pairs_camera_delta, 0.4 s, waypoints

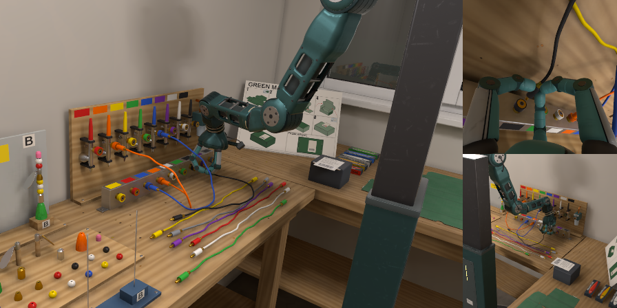R -85 67 1394, -24 96 16, -41 5 -91, 8, tips 0 -17 136, 8 5 135, -10 6 136. Base. Camera 1403, 10 -94 -32

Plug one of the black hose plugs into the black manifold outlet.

position x=-5 y=-2 z=+4 rotation rx=+0.4 ry=+0.2 rz=+0.5 grip=-8 thumb thumb_x=+0 thumb_y=+12 thumb_z=-7 index index_x=-9 index_y=-6 index_z=-8 middle middle_x=+11 middle_y=-7 middle_z=-10
